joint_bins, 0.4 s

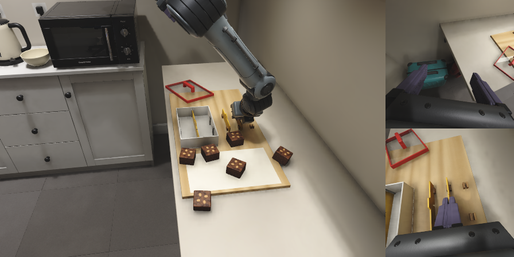R joints 36 53 -82 61 -26 31 -156, 436 -345 53, 22 65 -73, 95 -32 0, 2. L joints 21 66 -43 84 -36 14 -136, 524 385 221, 49 -54 -68, -74 -67 0, 94. Torso joints 652. Base. Camera -89 -1013 626, 36 71 -61, 89 -45 0

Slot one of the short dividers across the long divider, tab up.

127 156 138 176 126 108 145 0 128 128 128 128 128 128 128 255 128 128 128 128
